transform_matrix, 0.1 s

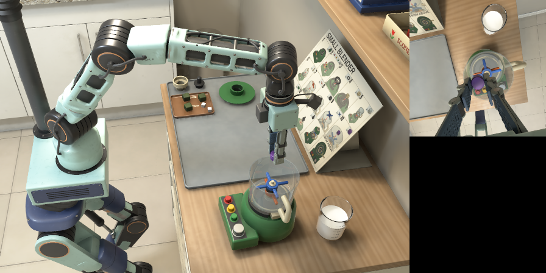R 552 -217 262, 8 1 -100, 7 -100 -1, 27. Base. Camera 246 -964 1080, 12 71 -70, 99 -16 0
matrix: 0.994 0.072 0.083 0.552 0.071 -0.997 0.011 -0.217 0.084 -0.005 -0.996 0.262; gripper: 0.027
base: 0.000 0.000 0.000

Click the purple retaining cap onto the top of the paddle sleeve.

matrix: 0.994 0.070 0.082 0.546 0.070 -0.998 0.009 -0.241 0.083 -0.003 -0.997 0.245; gripper: 0.000
